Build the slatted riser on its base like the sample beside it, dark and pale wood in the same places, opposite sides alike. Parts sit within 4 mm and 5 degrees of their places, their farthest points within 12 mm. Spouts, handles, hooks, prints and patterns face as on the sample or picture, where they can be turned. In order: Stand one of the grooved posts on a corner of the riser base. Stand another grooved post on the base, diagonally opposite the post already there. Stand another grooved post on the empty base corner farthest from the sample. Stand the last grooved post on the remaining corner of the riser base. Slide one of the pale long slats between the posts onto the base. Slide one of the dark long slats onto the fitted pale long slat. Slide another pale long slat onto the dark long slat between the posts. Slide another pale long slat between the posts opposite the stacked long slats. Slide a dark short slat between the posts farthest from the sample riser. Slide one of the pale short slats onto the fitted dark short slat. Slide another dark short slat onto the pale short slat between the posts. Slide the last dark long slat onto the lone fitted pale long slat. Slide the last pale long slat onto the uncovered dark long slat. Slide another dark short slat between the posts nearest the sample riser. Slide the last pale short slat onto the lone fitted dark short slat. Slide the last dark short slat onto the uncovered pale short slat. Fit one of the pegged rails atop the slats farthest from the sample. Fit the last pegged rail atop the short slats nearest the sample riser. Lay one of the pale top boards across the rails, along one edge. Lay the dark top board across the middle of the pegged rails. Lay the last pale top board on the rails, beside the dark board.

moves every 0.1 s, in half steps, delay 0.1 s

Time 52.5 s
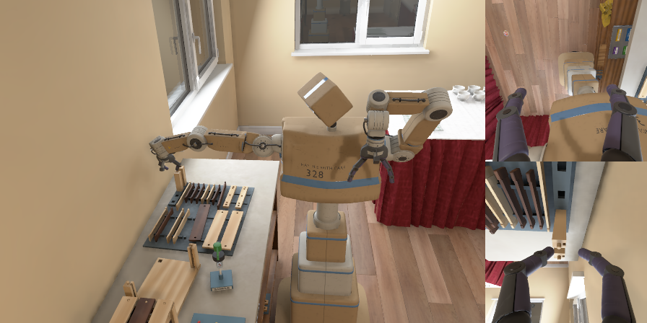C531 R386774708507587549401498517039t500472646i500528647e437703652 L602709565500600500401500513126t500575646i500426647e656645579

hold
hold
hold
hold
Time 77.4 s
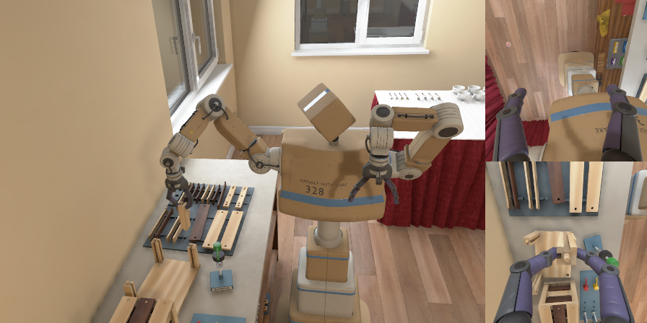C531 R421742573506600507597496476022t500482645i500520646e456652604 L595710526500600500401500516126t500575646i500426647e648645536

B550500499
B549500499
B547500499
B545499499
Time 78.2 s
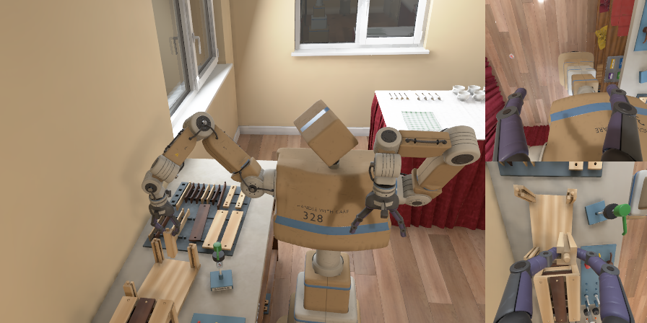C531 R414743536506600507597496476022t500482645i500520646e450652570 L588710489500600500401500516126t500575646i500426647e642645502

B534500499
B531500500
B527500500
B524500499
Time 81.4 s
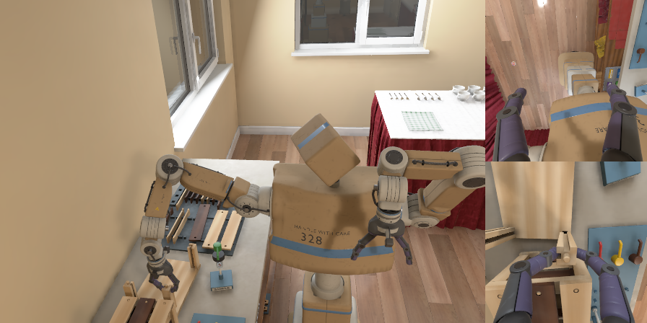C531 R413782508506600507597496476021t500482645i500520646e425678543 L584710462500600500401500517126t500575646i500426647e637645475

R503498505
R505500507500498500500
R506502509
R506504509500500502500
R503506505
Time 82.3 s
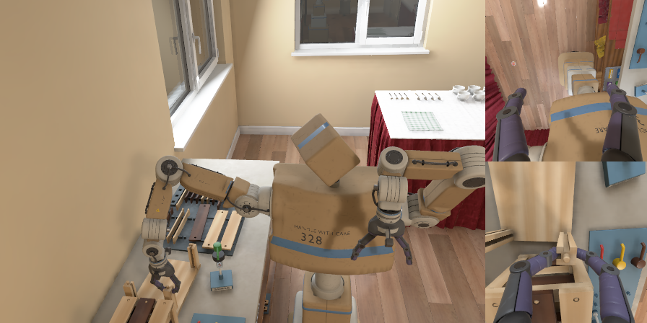C531 R413785509505600507597497477021t500482645i500520646e425679543 L584710462500600500401500517126t500575646i500426647e637645475

R502512502
R502514502
R504516503
R504518503
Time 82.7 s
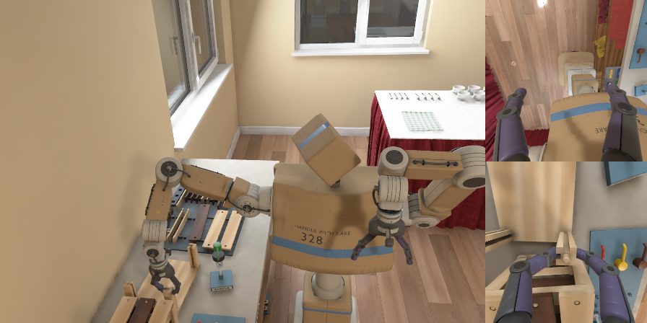C531 R413787509505600507597497477021t500482645i500519645e424681543 L584710462500600500401500517126t500575646i500426647e637645475

R504520503
R503520505
R503518505
Rt500528486i500461479
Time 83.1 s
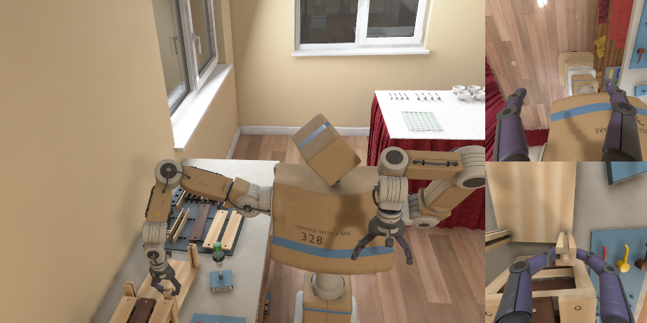C531 R413789509505600507597497477021t500481645i500518644e423682543 L584710462500600500401500517126t500575646i500426647e637645475

hold
hold
R504506503t500516494i500477491
R502498502t500501500i500497500
R502498502t500498500i500501500
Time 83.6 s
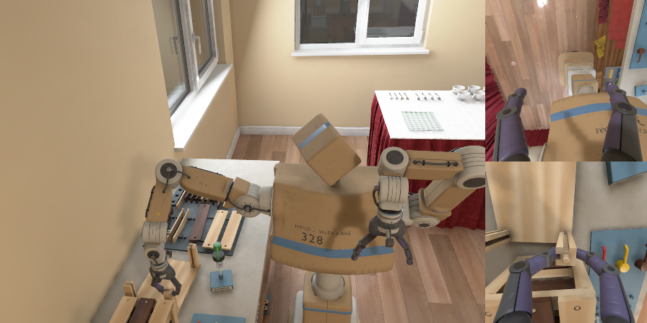C531 R413788509505600507597497477023t500481645i500520645e424682543 L584710462500600500401500517126t500575646i500426647e637645475

Rt500496500i500502500
Rt500494500i500504500
Rt500493501i500505501
Rt500493501i500507501
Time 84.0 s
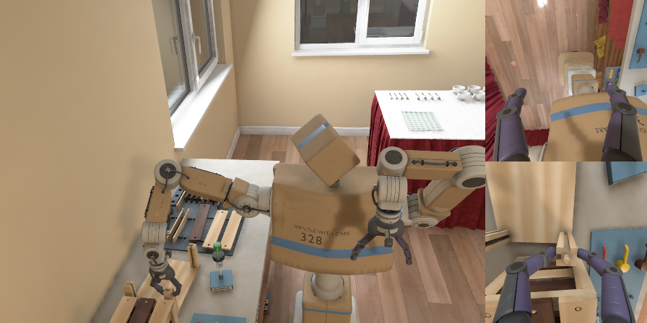C531 R413789509505600507597497477033t500475645i500524645e424682543 L584710462500600500401500517126t500575646i500426647e637645475

Ri500505501
hold
hold
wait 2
R503476507t500512500i500489500
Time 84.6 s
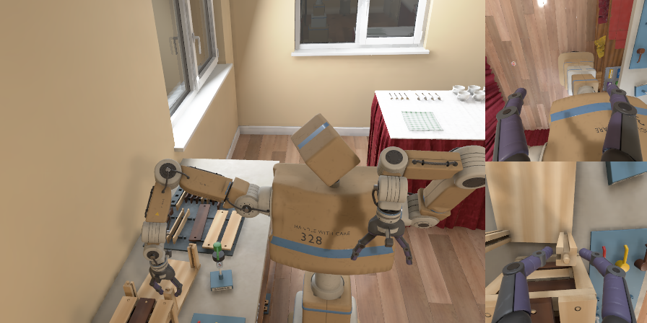C531 R413789509505600507597497477042t500470646i500529646e424682543 L584709462500600500401500517126t500575646i500426647e637645475

R502458514
R498456546t500513500i500488500
R494464582500498500500t500501500i500499500
R490474612t500507498i500490497
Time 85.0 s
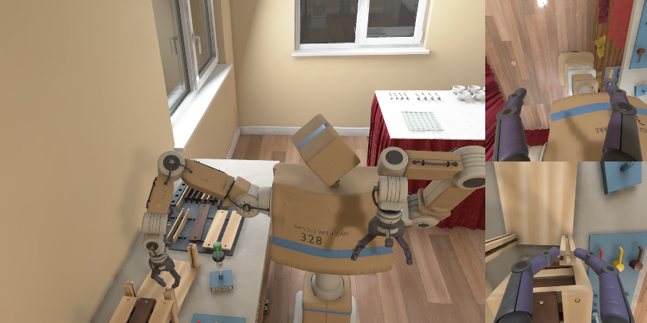C531 R412781518505600507597497477019t500483646i500519647e429673549 L584710462500600501401500517126t500575646i500426647e637645475

R490484626500500498500t500508497i500489496
R488490634t500509497i500488496
R487496632500500498500t500501500i500499500
R488500634500498498500t500507498i500490497
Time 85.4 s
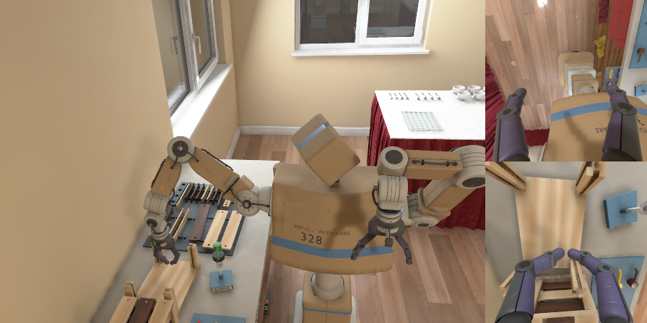C531 R409779545506600506597495478002t500490644i500509643e437666561 L584710462500600500401500517126t500575646i500426647e637645475

R488504634t500495502i500506503
R490510624502500498500i500506503
R490514612
R494518590502500498500
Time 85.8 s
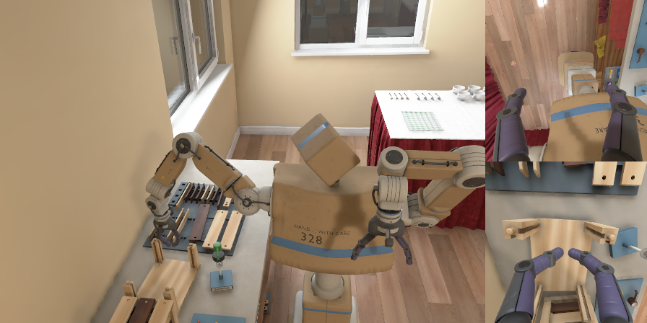C531 R407782571508599506597494478011t500486645i500513646e439668568 L584710462500600500401500517126t500575646i500426647e637645475

R497518564
R499518540
R500516520
R501510508
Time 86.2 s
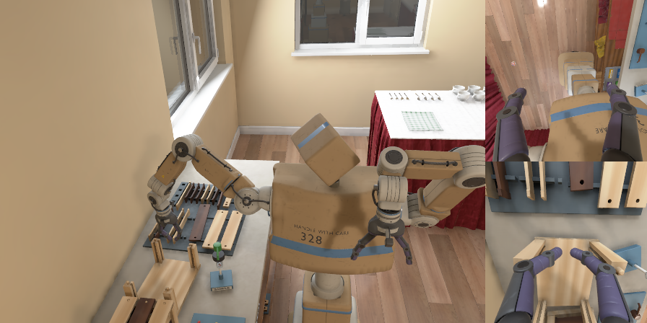C531 R406786581508599507597493478012t500486646i500514646e438672571 L584710462500600500401500517126t500575646i500426647e637645475

R502502502
R502498500500500500500
hold
R502496500
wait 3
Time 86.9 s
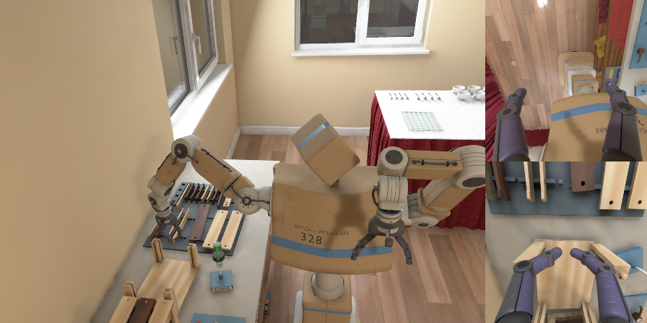C531 R406787581508599507597493478012t500486646i500514646e438673571 L584710462500600500401500517126t500575646i500426647e637645475

R502498500
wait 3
B497500500
B487500501
B473501501
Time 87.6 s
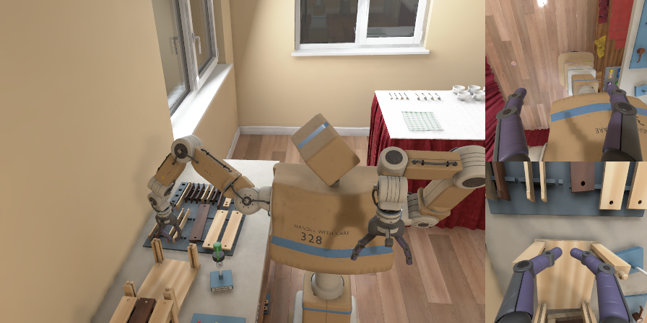C531 R406787582509599508597493478012t500486646i500514646e438673573 L584710463500600501401500517126t500575646i500426647e638645477

B460502502
B450502503
B442502503
B439502503
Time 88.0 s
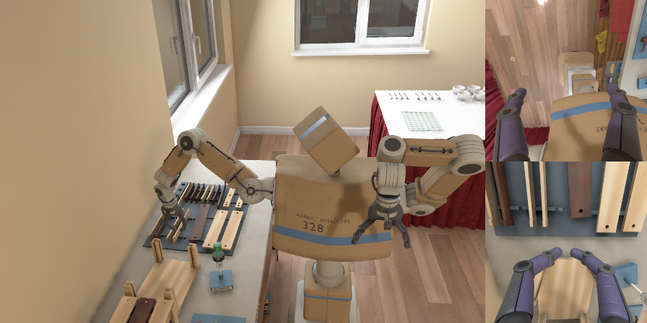C531 R410787602508599507598493479012t500486646i500514646e442673592 L589709485500600500401500516126t500575646i500426647e643645497

B439502503
B443501503
R502496498 B451501502
B462501501
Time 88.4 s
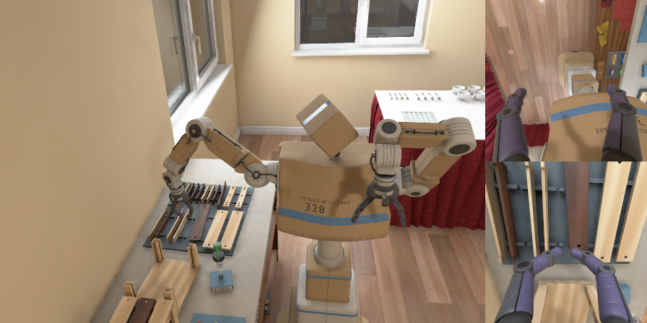C531 R414787624508599507598493480012t500486646i500514646e446673614 L594709509500600500401500515126t500575646i500426647e647645521

B475501501
B489501501
hold
hold
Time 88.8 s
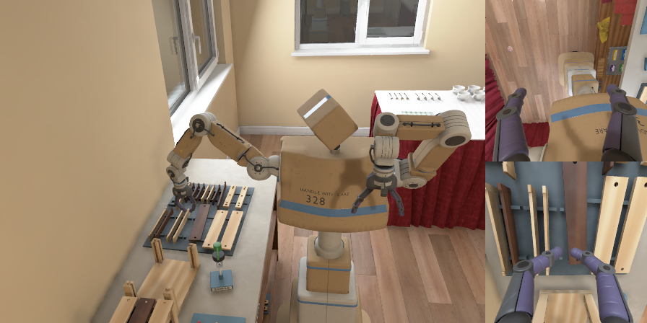C531 R415787630508599507598493480012t500486646i500514646e447673620 L595710515500600500401500515126t500575646i500426647e649645528

hold
hold
hold
hold
